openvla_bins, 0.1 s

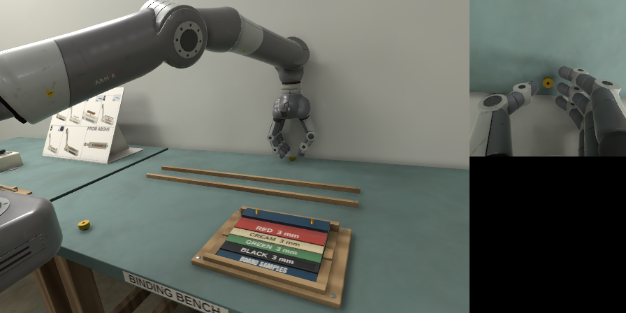R 185 -25 861, 9 93 34, -89 -7 44, 31, tips 0 -28 176, 30 26 178, 0 26 178, -30 26 178. Base. Camera 302, -8 -95 -31

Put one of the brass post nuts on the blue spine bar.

128 131 129 128 128 128 53 128 128 128 128 128 128 128 128 128 128 128 128 128 128 128
